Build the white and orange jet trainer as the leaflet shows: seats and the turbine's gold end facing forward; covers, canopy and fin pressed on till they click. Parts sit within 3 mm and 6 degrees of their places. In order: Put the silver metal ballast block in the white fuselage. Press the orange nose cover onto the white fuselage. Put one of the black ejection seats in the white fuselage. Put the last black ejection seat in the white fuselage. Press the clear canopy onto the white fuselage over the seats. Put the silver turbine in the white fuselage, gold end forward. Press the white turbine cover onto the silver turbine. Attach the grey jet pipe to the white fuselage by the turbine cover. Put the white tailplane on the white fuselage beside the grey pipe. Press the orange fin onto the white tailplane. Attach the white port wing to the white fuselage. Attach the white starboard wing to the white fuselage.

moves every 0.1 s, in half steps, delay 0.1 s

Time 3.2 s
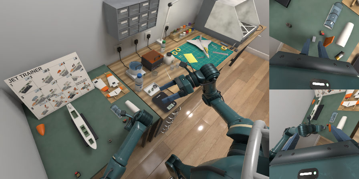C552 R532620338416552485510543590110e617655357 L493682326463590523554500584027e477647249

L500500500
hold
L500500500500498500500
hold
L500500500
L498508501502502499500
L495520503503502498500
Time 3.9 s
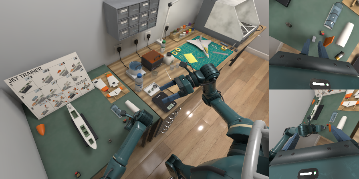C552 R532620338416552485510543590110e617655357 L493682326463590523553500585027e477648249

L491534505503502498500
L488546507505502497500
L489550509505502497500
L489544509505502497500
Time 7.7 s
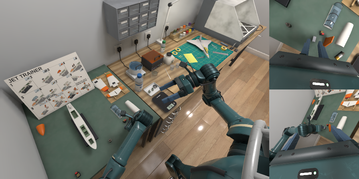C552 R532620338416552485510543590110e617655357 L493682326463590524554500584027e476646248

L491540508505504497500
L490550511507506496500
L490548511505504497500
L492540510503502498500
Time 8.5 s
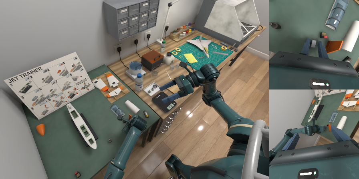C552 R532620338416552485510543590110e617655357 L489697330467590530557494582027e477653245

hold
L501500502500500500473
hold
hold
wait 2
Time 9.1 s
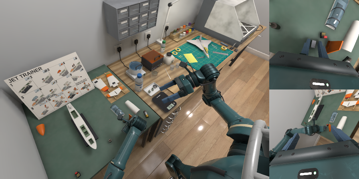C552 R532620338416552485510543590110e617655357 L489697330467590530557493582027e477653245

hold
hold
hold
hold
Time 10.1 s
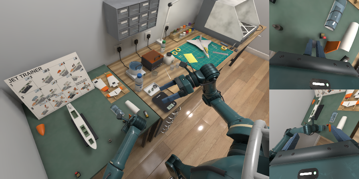C552 R532620338416552485510543590110e617655357 L488692329467590530557493582014e476651244

L465432481501508497500
L451430473500510496500
L440432466498512497500
L431442463498512497500
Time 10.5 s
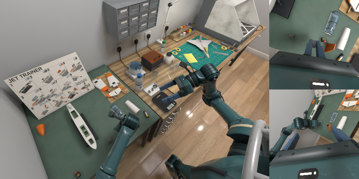C552 R532620338416552485510543590110e617655357 L480678325472590532562492578014e470645239

L426450458500512496500
L422460456500512496500
L418466454500512496500
L416478455500510496500
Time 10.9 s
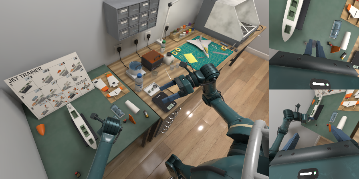C552 R532620338416552485510543590110e617655357 L464668316477591534569491572014e464640227

L416486455498510497500
L426496458499510498500
L437502466501508497500
L457510475499506498500
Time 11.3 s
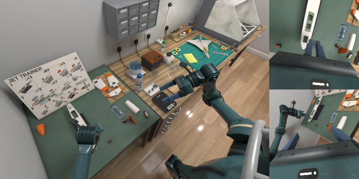C552 R532620338416552485510543590110e617655357 L447665306482592535574489566014e461637216

L473510486
L487506494
L495502496500500500500
hold
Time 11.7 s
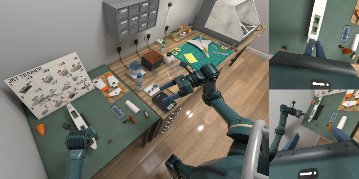C552 R532620338416552485510543590110e617655357 L442667304483592535575489565014e461638213

hold
L501498502
R500492500e500492500 L501490502e500490500
R500478500e500478500 L500476500e500476500
R500462500e498462501 L500460500e500462500
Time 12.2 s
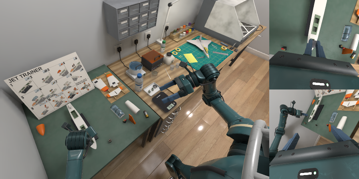C552 R532620338416553485510543590110e617655357 L442666304484592535575489565014e461637213

R500450500e495452503 L500450500e500456500
R500448500e495450503 L500448500e500454500
R500452500e497454502 L500452500e500456500
R500458500e500458500 L500458500e500460500
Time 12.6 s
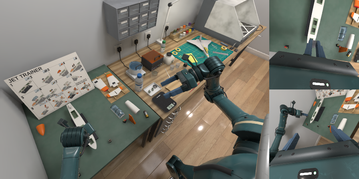C552 R532610338416553485510543590110e616645358 L442657304483592535575489565014e461628213

R500460500e502460499 L500460500e500460500
R500460500e502458499 L500458500e499458498
R500458500e500460500 L500458500e499458498
R500464500e502464499 L500464500e501462497
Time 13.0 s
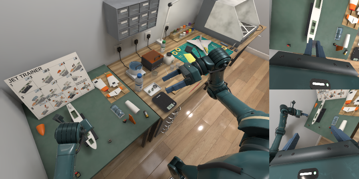C552 R532601338416553485510543590110e616636358 L442647304484592535575489565014e461619213

R500476500e507472496 L500476500e501468497
R500490500
hold
hold
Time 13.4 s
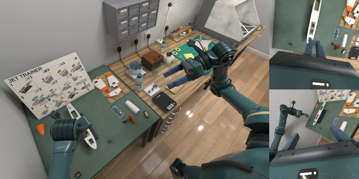C552 R532596338416552485510543590110e617630357 L442642304484592535575489565014e461613213

hold
hold
L500508500
L500520500
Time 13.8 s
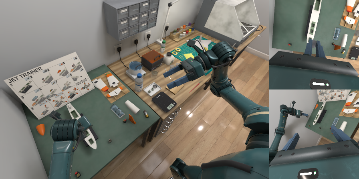C552 R532596338416552485510543590110e617631357 L442642304484592535575489565014e461613213

L502538499
L500554500
L500574500
L500582500
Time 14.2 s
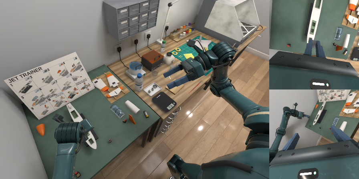C552 R532596338416552485510543590110e617630358 L442650304484592535575489565014e461616212

L502576499
L502564499501502502500
L500546500
L500528500
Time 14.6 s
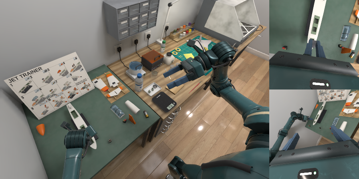C552 R532596338416553485510543590110e617630358 L442666304484592535576489564014e463623210

L501512502
hold
hold
hold
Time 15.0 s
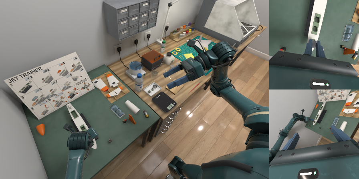C552 R532596338416552485510543590110e617630358 L442670304483592535576489564014e463624210

hold
L502504499
L502510499501500497500
L502518499501502497500
L502518499
L503516501
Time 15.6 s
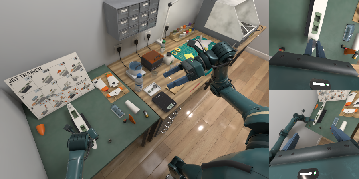C552 R532596338416552485510543590110e617630358 L442672304485592536576488564014e463625210

L503514501502502499500
L500512500
L499508498
L500506500
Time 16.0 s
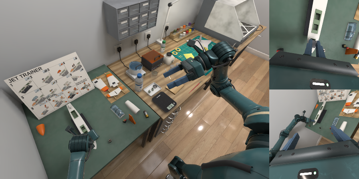C552 R532596338416552485510543590110e617630358 L443675304486592537577487563014e464627209

L500506500
L498504501
L496504500
R500500500 L496504500
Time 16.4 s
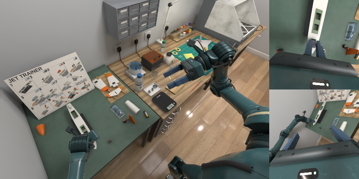C552 R532596338416552485510543590110e617630358 L443676304485592537577487563014e464627209

L495504499
L495504499
L496502500499500503500
L497502499498500508500
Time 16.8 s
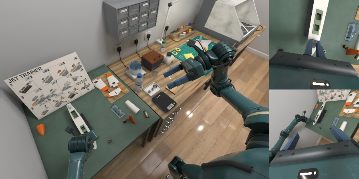C552 R532596338416552485510543590110e617630358 L442677304486592537577487563014e464627209

L498504501497500514500
L500506500498500515500
L502506499499500514500
L502510499500500512500
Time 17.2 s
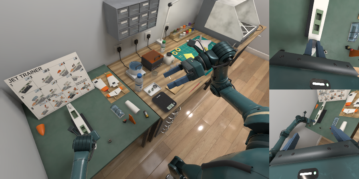C552 R532596338416552485510543590110e617630358 L442677304479591535578494563014e464627210

L503512501500500507500
hold
hold
L502504499
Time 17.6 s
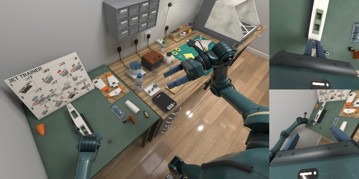C552 R532596338416552485510543590110e617630358 L443679304473590535578498563014e464628209

hold
hold
L500502500
L500500500497500499513
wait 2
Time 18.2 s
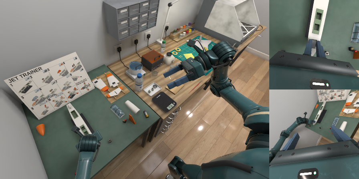C552 R532596338416552485510543590110e617630358 L443679304474590535578499563020e464628210

hold
L500498500
L502492499
L502482499
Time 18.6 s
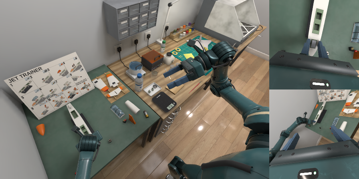C552 R532596338416552485510543590110e617630358 L443679304474590534578499563027e464628210

L501462497
L502442496
L503422498
L502410499500500500533
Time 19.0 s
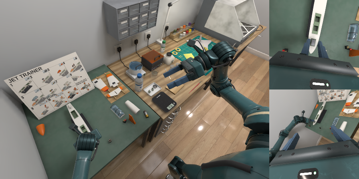C552 R532596338416552485510543590110e617630358 L443671303473590535578499563027e463625209

L500402500
L500400500
L498410501
L498424501
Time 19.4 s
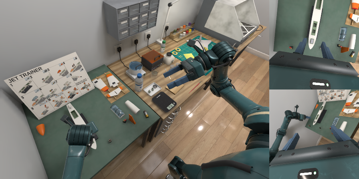C552 R532596338416552485510543590110e617630358 L443648303473590535578499563055e461617210

L500446500
L500466500
L500484500
hold
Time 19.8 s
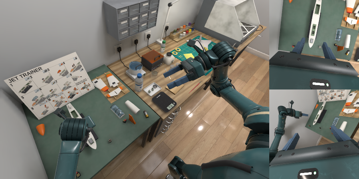C552 R532596338416552485510543590110e617630358 L443638303473590535578499563060e460612212

hold
hold
B501500497
B505501488
B511503475
